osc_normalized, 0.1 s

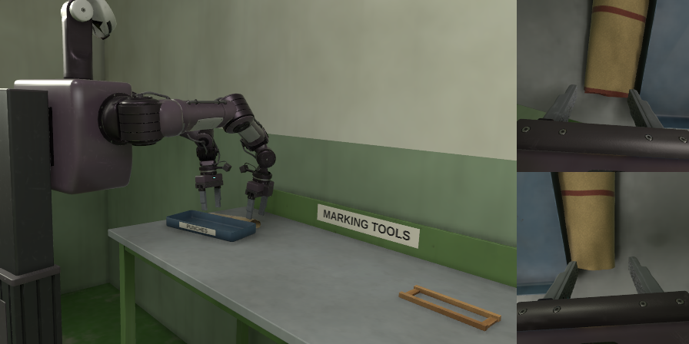R 645 -140 932, -4 14 -99, 100 6 -3, 70. L 635 64 929, -2 -15 -99, -100 -5 3, 70. Base. Camera -598 -1065 1326, 79 59 -15, 60 -80 3

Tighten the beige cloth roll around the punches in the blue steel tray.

[0.001, 0.004, -0.016, -0.004, 0.002, 0.000, -0.27, 0.000, -0.008, -0.014, 0.006, 0.000, 0.000, -0.27, 0.000, 0.000, 0.000]
